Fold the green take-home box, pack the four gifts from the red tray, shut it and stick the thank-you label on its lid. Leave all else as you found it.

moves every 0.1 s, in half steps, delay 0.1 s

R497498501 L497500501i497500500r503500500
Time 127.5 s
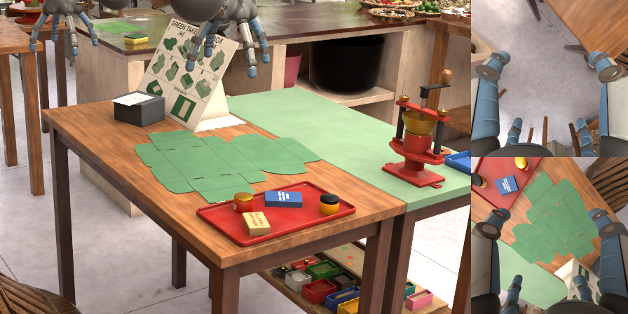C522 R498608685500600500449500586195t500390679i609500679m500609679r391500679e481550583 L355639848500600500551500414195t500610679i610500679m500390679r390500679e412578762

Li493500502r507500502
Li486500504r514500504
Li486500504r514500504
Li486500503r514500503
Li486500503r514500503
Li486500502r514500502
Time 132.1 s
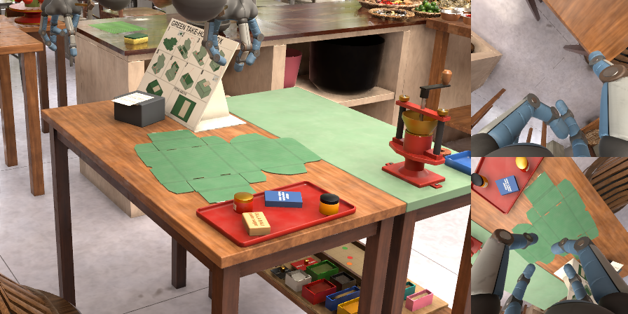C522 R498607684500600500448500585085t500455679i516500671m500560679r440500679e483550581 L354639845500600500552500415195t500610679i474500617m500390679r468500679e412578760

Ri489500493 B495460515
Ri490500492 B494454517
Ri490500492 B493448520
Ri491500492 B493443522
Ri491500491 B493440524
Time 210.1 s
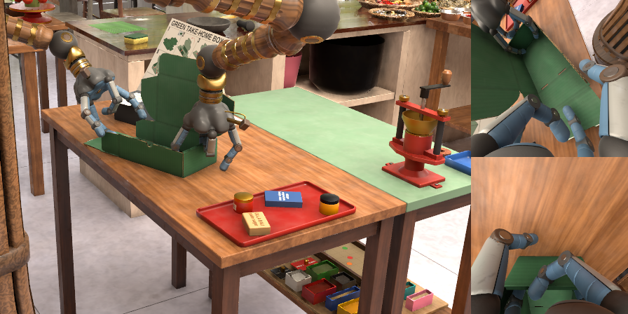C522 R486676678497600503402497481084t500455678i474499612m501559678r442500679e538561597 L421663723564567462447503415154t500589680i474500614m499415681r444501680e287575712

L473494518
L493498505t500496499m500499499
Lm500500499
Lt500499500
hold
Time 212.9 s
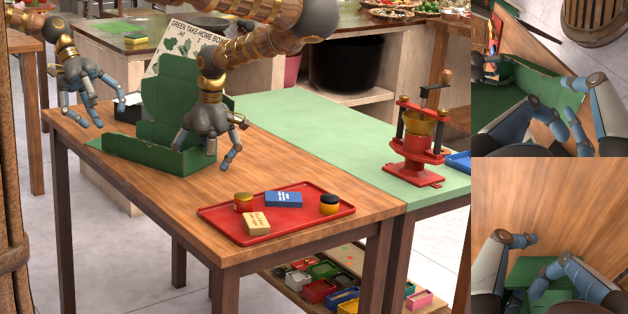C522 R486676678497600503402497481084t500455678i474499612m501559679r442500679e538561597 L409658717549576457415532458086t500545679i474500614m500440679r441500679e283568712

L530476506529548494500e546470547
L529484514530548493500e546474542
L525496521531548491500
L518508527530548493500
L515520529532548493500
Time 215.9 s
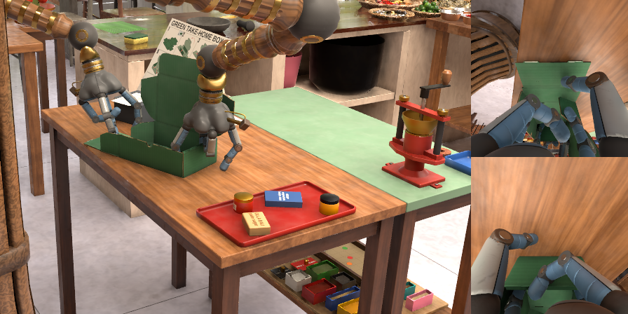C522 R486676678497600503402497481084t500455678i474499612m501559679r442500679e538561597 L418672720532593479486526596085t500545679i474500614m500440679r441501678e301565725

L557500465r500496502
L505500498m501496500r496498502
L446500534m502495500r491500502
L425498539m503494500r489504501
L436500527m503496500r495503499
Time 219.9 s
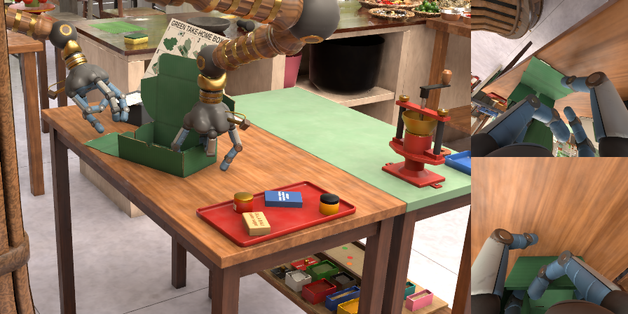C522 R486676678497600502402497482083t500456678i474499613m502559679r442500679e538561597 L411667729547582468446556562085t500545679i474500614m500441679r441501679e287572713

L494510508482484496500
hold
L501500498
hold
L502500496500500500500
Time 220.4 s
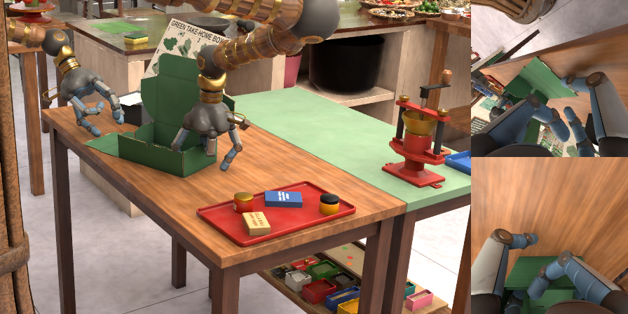C522 R486676678497600503402497482083t500456678i474499613m502559679r442500679e538561596 L409669731555574463439567542085t500545679i474500614m500441679r441501679e286578709

L505502489500498500500
L511506483
L512506484
L512506488
L518504486t500502501
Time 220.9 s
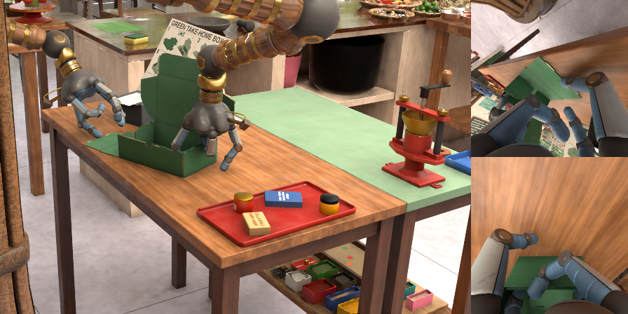C522 R486676678497600502402497482083t500456678i474499613m502559679r442500679e538561597 L410670729556574463438567542083t500544678i474500614m500441679r441500679e286579709

L524502483t500503502
L526492479e511500510
L528484478t500499502
L526480479t500492501
L523478480t500484498
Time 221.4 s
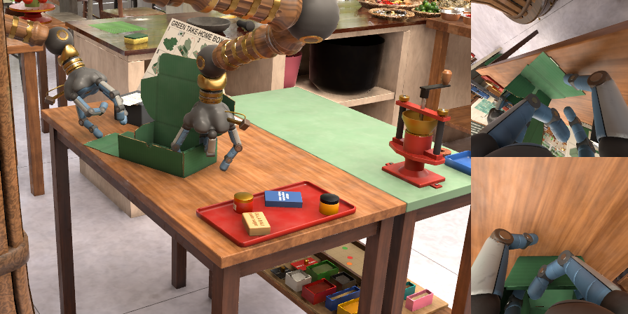C522 R486676678497600503402497482083t500456678i474498612m502558679r442500679e538561596 L412668728554576465437565543092t500552680i474500614m500441679r441501679e287575712

L523476480t500477494
Ri500502501m497502500r497500500 L528472478t500477494
Ri500504502m495505500r495501500 L535474475t500477494
Ri500504503m492508501r492502501 L539480470t500477494
Rt500498502m491509502r490503502 L543486466t500478493e516516503
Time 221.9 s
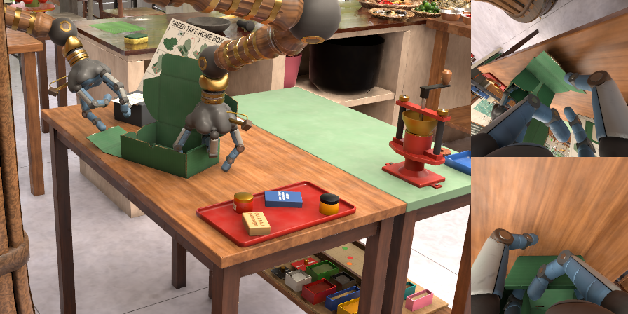C522 R487677677497600503402497482081t500456678i475498611m502557678r443499678e539561595 L415662726553577466436563543094t500554681i474500614m500441679r441501679e287571714

Ri501504507r492504502 L542492465494502490500t500478492
Rt500497502i501504508m494506502r494504502 L512498484502510492500t500493498
L471494510512518493500t500513507
Rt500498500i500499505m507498502r503497501 L449506522525530494500t500519508
Rm509496502r505496501 L448528519535540497500t500515505e491484500
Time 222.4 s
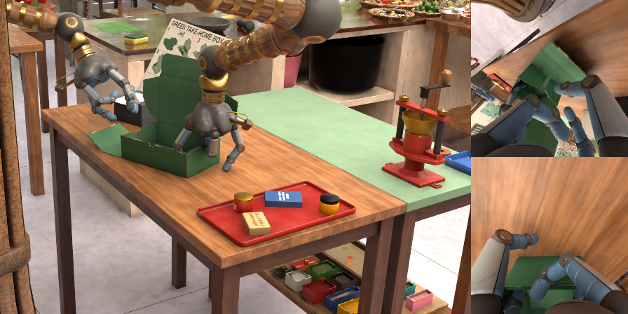C522 R488676677498600502402498482085t500456679i475501610m495561678r438502678e539561596 L419658723553577465441563551070t500530674i474500614m500441679r441500679e288570715

Rt500498499i500499505m509495502r507495501 L459544516540548500500
Rt500500499i499501504m509496502r508496501 L471548510540552500500
Rt500501499i498503503m509498502r507498500 L481548502538552500500
Rt500501500i498504502m509500502r507499499 L489542499532548498500
L495524497521530499500e515494514
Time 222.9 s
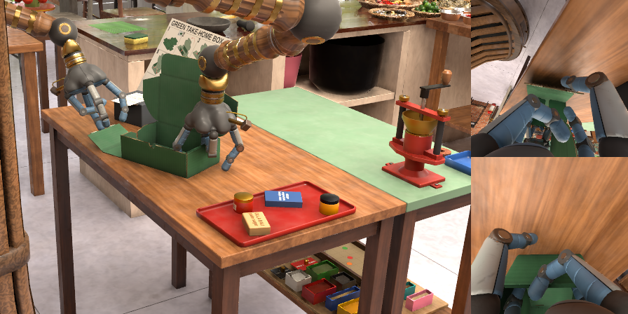C522 R487676678496600504402497482083t500454678i476498611m497557679r441498680e539561595 L408669727541587473474539588085t500545679i474500614m500441679r441500679e288568715

hold
Rt500500501i498502502m505503500r493504500 L499498497502502501500
Rt500501502i497502501m507504499r491506500
Rm509505499r490507500 L501500498
R494520495t500501502i498501503m509505500r488505501
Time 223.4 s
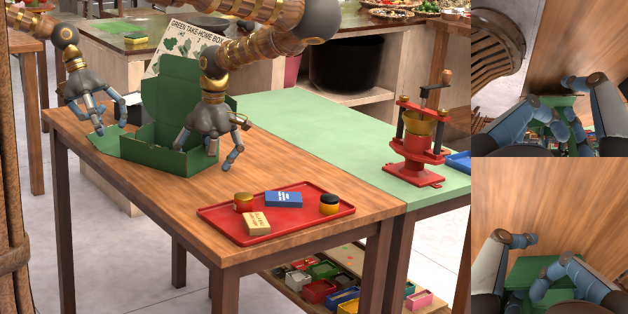C522 R487676678497600502402497483084t500456678i474500610m499560678r443501678e539561596 L407672727538589475487531594085t500545679i474500614m500441679r441500679e289567717

R494508495i500500505m505503501r490501501
R497496496i501499508m501499502r494497502 L502500496
R506496496497496496500t500499498i502499503m493495502r506494501e496488513 L505506485500498500500
R513500495497494496500i504499503m491493501r509491500 L510512471500496500500
R510512494498496499500t500499499i504499502m491495500r511492499 L515510465
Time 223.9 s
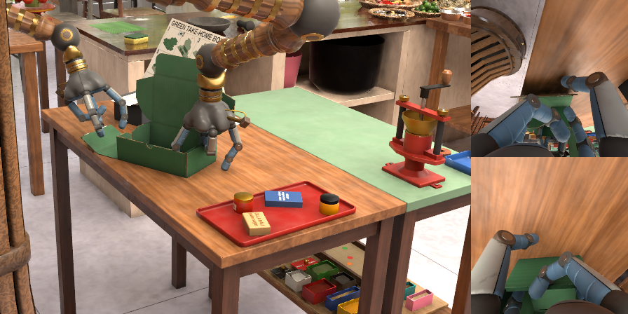C522 R487676678500600501402500481086t500456680i473500614m504562679r434502679e538559598 L408673726538589475487532594084t500544679i474500614m500441679r441500679e289567717

R504524495i501500500m493495499r510497499 L520508463
R504526495m495496499r510500498 L524504465t500503502
R505524494497500496500i497501500m496498500r511504499 L526498468t500504502
Ri497501500m498500501r510507499 L526480470496500498500t500505502
Ri497501499m501501502r508509500 L522458473495500496500
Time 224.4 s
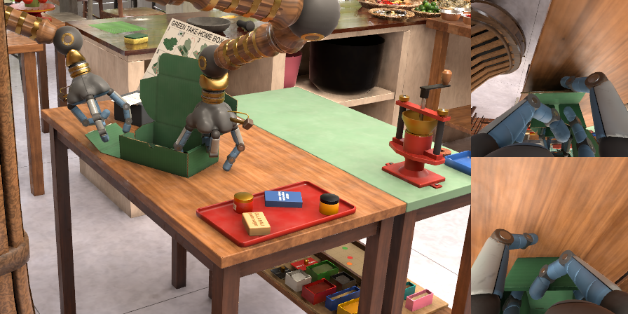C522 R488677678498600502402498478083t500456679i475500612m497558677r441497678e538560597 L412673718538590477485531594084t500545679i474500614m500441679r441500679e291569717

Rt500499500i498501501m503500502r505509501 L522440477493500492500t500501500
L525432481489502486500t500496498
Ri502499502m503500501r495498501 L531432477485502477500t500492497e482510482
Ri505498503m504500502r492493502 L540436473483500472500t500489495e480528472
Ri505497503m505499502r489491502 L550446466483500472500t500489495e493544474
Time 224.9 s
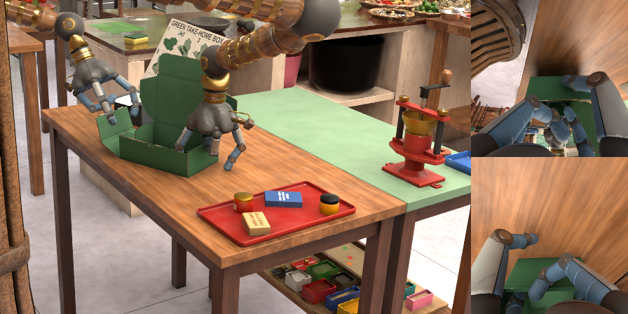C522 R488677678497600502402498479084t500455679i472501612m498560678r444504678e539560596 L419658712547583469490540591086t500546679i474500614m500440679r441500679e288568716

Rt500500501i505498503m507498502r488491502 L557458461484500474500t500492497e507550481
Rt500501501i503499504m509499502r487491501 L565472458486500478500t500498500e520554487
Rt500502501i499501503m509500502 L565488458488500483500t500505504e528552493
L555502465491500487500t500511506e529548494
L540512473494500490500t500514506
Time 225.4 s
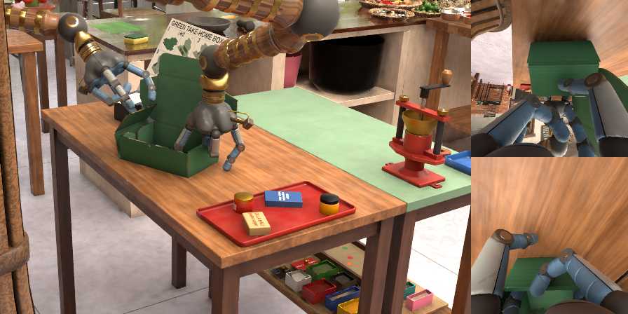C522 R488676678498600501402498479082t500456679i477498614m498558678r437496678e538560597 L435647702563566459499553585078t500538676i474500614m500441679r441500679e290580712

Rt500498499i496502498m503503501r507508501 L524512483t500517505
Ri495503497m505505501r506509501 L508506493t500514502
Rt500497498m506506502r506509502 L482496509t500508499
Rt500499500i497502498m507504502r505509502 L460488523501500503500t500500497
Rt500501501i501499501m508501502r505508502 L449484531503500504500t500493496
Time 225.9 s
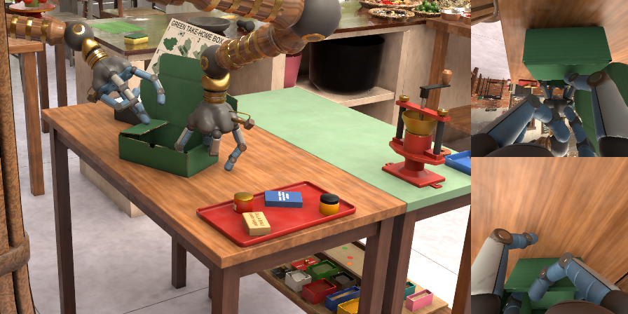C522 R489676678497600502402498479087t500454678i472502612m499561678r438500678e539560596 L439649699566562457502555583093t500553681i474500614m500440679r441500679e292585710

Ri503498502m508499502r506506502 L446486534505500504500t500486495e468468493
L433494541505500509500t500482495e463462493
L423502549505500512500t500485497e463462489
L420514559507500512500t500495501e469470487
L428524561508502511500t500507504e480474495
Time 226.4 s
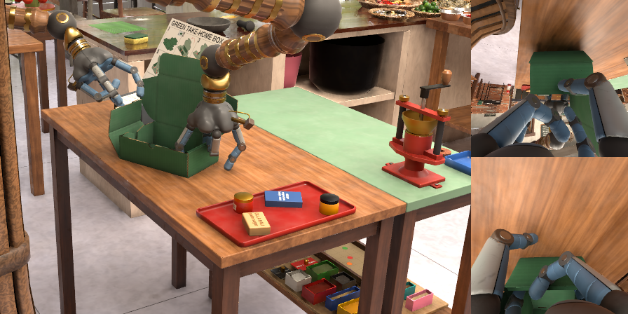C522 R489676679498600503402498480086t500455679i474500613m502561679r440501680e539560596 L422647710562568460498552586074t500534674i474500614m500440679r441500679e282576706

L457518537504502506500t500511504
L486506511t500509502
L501500498501500503500
hold
hold
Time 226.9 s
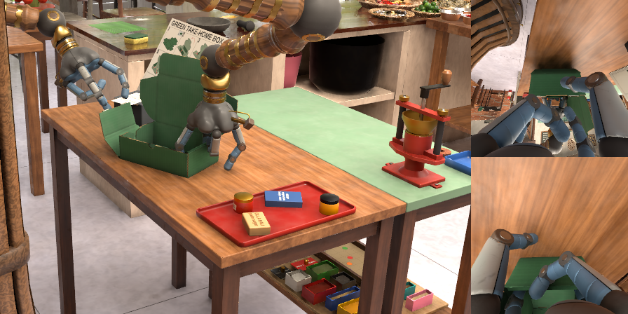C522 R488676679498600503402498480085t500455679i474500613m502560679r440501680e539560596 L412650719558572462496549587084t500544678i474500614m500440679r441500679e279573705

L479518516503496504500
L461538530505492507500
L472548522506494510500
L496546503505498512500e517498519
L528534480500500500500r499500500e522520510
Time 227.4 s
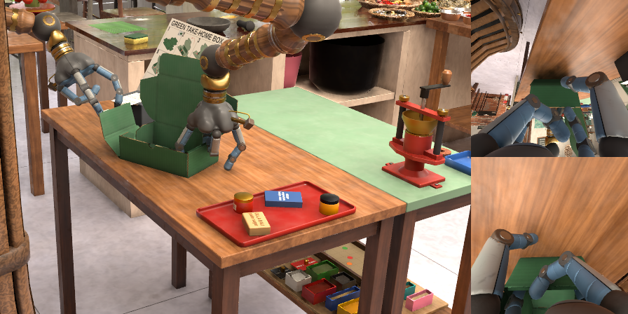C522 R488676679498600503402498480085t500455679i474500613m502560679r440501680e539560596 L407657724556575467491546588084t500544678i474500614m500440679r441500679e277573704

L549516464492500485500e519548489
L551498458491500482500r498500501
L543488461493500488500
L544486464494500490500r501500501
L548490465492500489500r502500500
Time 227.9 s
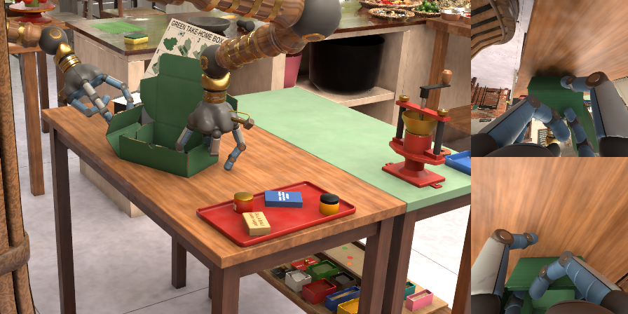C522 R488676679498600503402498480085t500455679i474500613m502560679r440501680e539560596 L417661716563569463495551586084t500544678i474500614m500440679r439500679e281582702

L550496466493500488500r504500499e521536497
L547502467495500488500
L538502472r502500499
L528502478501500503500r500499499
L524502487506500510500r498499500
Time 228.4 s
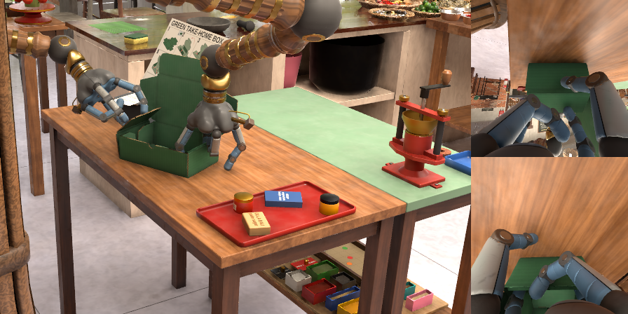C522 R488676679498600503402498480085t500455679i474500613m502560679r440501680e539560596 L429660708568561459500556583084t500544678i474500614m500440679r442500678e286590701

L523504493509500513500r496499500
L517502497r496500501
Lm499501501r498500501
Lm498501501r500500501
L499498497m497502501r502500500
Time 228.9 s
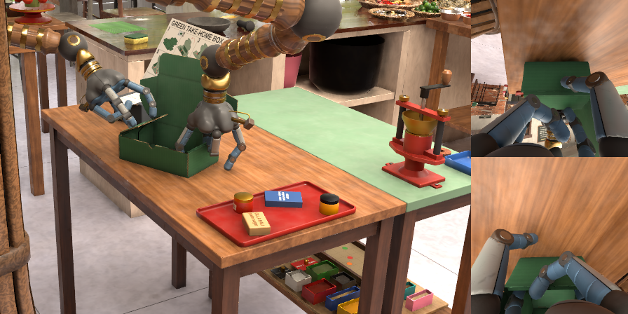C522 R488676679498600503402498480085t500455679i474500613m502560679r440501680e539560596 L433661706564567462496552585085t500544678i474500614m501440679r439500679e291587708

hold
Lm499502500
L504500497503500504500m501501499e507488512
L506502496507500512500m503501498e521464539
L511504496513498524500m504500498
